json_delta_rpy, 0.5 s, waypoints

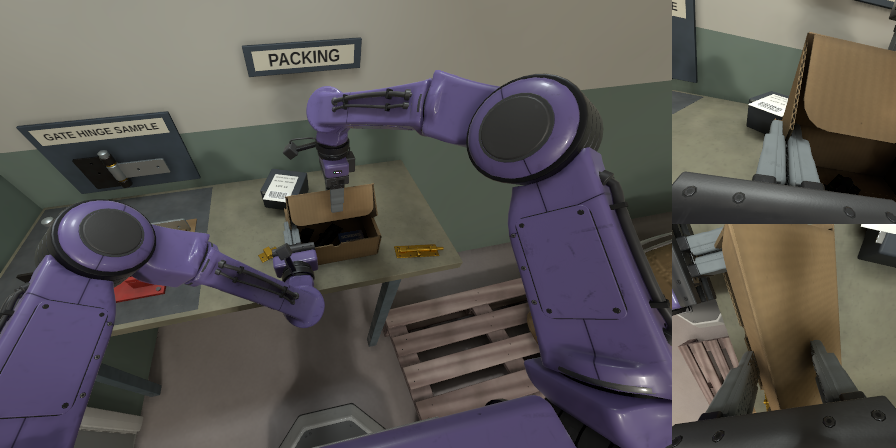R 585 -99 172, -8 0 -100, 100 2 -8, 57. L 564 16 109, 100 3 -2, 3 -100 1, 7. Base. Camera 125 -15 630, 63 -12 -77, -19 -98 0

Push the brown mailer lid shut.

{"right": {"position": {"x": -1.7, "y": -0.9, "z": -6.1}, "rotation": {"roll": 0.4, "pitch": -3.1, "yaw": 0.0}, "grip": 0.57}, "left": {"position": {"x": 0.0, "y": -0.3, "z": -0.1}, "grip": 0.06}, "base": {"forward": -0.1, "left": 0.0, "turn_left": 0.0}}
